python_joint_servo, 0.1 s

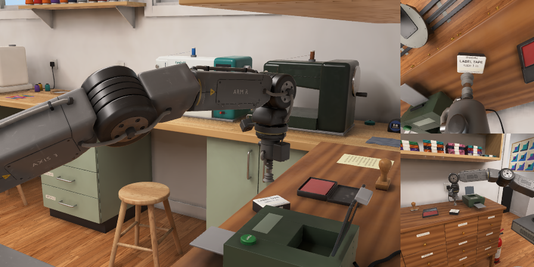R joints -42 63 46 43 -40 85 89, 401 550 75, 0 0 -100, 29 96 0, 40. Torso joints 504. Base. Camera 711 -262 393, -50 83 -24, 86 51 0
arm.servo_j([-0.737, 1.097, 0.805, 0.750, -0.698, 1.486, 1.549])
arm.gripper.move(0.040)
torso.move(0.504)
base.move(0.000, 0.000, 0.000)

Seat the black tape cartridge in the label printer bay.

arm.servo_j([-0.756, 1.125, 0.795, 0.718, -0.703, 1.476, 1.543])
